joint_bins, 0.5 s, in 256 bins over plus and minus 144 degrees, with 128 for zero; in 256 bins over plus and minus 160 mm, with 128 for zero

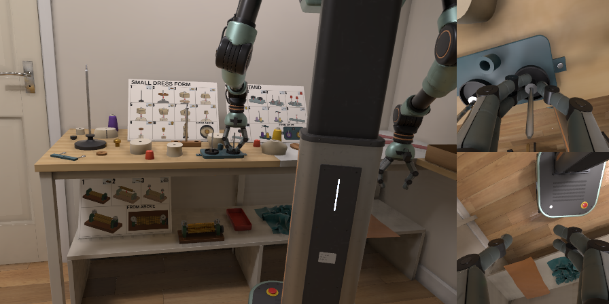R joints -43 2 98 2 -54 -90, 112 -246 767, 0 0 -100, 0 100 0, 59, tips 0 -39 145, 12 38 146, -12 38 146. L joints -16 14 88 13 -72 92, 301 323 795, 0 0 -100, 5 -100 0, 7, tips 0 13 145, 12 -10 146, -12 -12 147. Torso joints 914. Base. Camera -1035 200 1151, 96 10 -27, 12 -99 6

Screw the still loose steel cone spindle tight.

128 128 128 128 128 128 121 128 128 128 128 128 128 128 128 128 128 128 128 128 128 75 0 128 128 128 128 128 127 128 128 128 128 128 128 128
